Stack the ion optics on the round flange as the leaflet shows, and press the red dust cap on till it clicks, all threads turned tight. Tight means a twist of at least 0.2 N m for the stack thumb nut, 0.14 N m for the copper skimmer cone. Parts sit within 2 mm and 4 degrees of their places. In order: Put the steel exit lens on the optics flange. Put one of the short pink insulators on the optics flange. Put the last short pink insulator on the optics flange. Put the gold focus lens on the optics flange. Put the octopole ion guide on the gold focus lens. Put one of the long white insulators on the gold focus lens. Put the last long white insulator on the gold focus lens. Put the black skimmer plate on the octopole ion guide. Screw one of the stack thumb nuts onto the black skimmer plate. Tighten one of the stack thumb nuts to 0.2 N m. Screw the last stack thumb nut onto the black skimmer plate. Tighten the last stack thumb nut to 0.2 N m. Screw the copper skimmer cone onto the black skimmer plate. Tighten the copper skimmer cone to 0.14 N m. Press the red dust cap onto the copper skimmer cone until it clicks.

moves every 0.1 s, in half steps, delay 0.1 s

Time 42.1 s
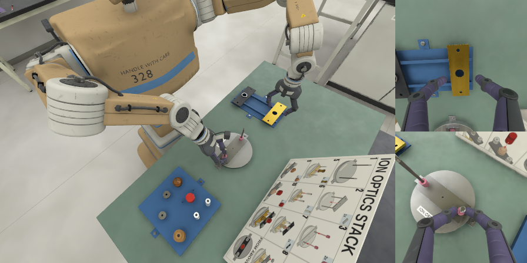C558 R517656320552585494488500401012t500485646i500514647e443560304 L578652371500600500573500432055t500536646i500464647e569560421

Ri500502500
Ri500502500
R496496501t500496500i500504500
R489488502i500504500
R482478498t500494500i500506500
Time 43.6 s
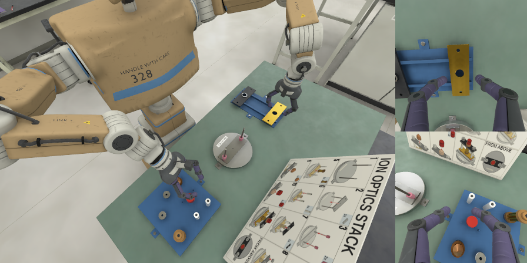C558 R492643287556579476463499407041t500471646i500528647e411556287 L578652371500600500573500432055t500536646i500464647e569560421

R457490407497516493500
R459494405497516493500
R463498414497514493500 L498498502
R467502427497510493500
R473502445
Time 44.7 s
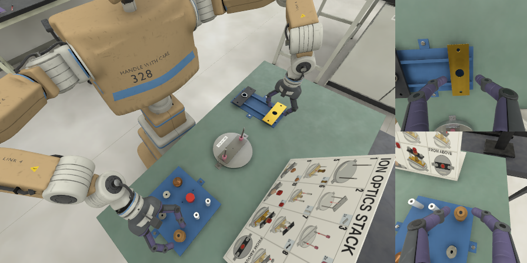C558 R478642256557574466449500414041t500471646i500528647e387565282 L578652371500600500573500432055t500536646i500464647e569560421

hold
R501496504
hold
R502496502
hold
R500498502
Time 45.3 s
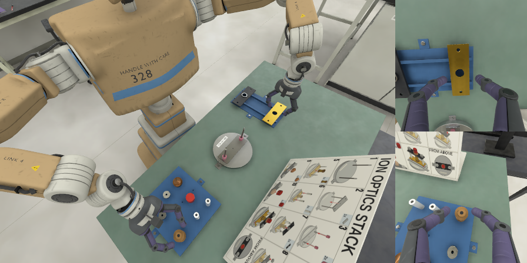C558 R479642256557574466449500414041t500471646i500528647e388565282 L578652371500600500573500432055t500536646i500464647e569560421

hold
L499508504
L499518506
L498526508
L499528506t500494500i500506500
L499524504t500488500i500512500
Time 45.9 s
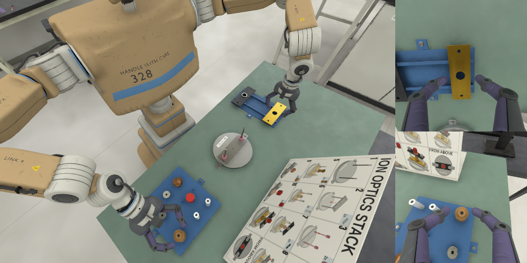C558 R479642256557574466449500414041t500471646i500528647e388565282 L578656372500600500573500432055t500536646i500464647e570562421

L497516503t500496499i500505499
L498508502t500487496i500520494
Lt500477491i500535486
Lt500469487i500544479
hold
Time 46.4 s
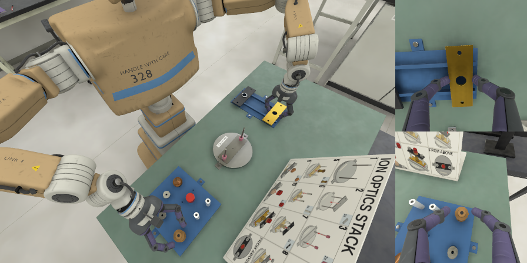C558 R479642256557574466449500414041t500471646i500528647e388565282 L578660372500600500573500432039t500528645i500472646e570565420

L500496502t500470488
L498486502
L494474499
L480454489
L461440479500498500500
L443434471
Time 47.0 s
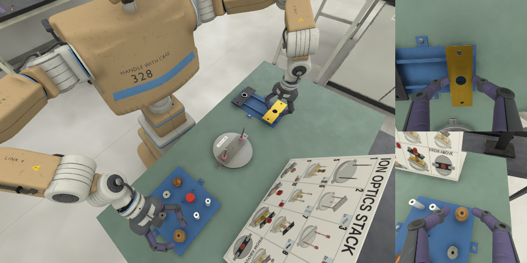C558 R479642256557575466449500414041t500471646i500528647e388565282 L575654370500600500574500432039t500528645i500472646e570562421

L432436465
L425438459
L423442459e463464453
L421448456e453456451
L418454456e450460448
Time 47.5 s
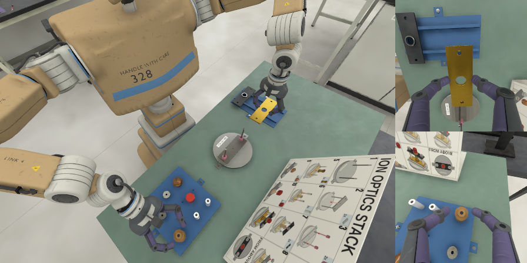C558 R479642256557575466449500414041t500471646i500528647e388565282 L557638360500600500574500433039t500528645i500472646e563553413

L414462453
L416474451
L417486449500498502500
L416494445
L423504449
